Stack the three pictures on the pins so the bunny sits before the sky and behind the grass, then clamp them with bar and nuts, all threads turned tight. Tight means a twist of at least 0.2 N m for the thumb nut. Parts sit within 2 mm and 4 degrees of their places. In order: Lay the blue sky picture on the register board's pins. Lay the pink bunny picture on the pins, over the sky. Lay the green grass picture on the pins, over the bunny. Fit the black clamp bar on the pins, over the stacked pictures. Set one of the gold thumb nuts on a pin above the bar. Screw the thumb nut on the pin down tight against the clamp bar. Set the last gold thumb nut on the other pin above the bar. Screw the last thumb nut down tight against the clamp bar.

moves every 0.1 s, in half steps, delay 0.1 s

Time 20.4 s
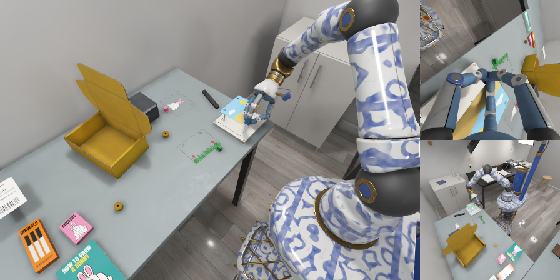C551 R535635385448561440415458532008t500485646i506504643m488508646e576542364

Ri486494491m520481483
R500500498
R500508498502502500500
R502518498
R502524498504502499500
R502524498504502499500
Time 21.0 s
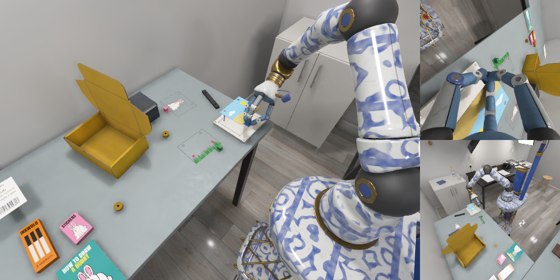C551 R535637385447561441415458532008t500485646i506504643m488508646e576543364

R500520498t499518490i487495492m520480483
R500520500502502500500
R500522500t499513493i494499497m514483488
R500524500t499513493
R500528500t499513493i494500497
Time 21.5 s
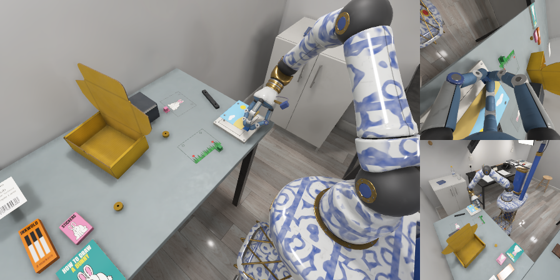C551 R535644385446562443416457532008t500485646i506504643m488508646e576545366

R500530500t499515492i492498496m518481485e506520515
R500524500t499515492
R502518500t499516491i491497495m518481484
Rt499517491i490497494m519480484
Rt499518490i489496494m520479482
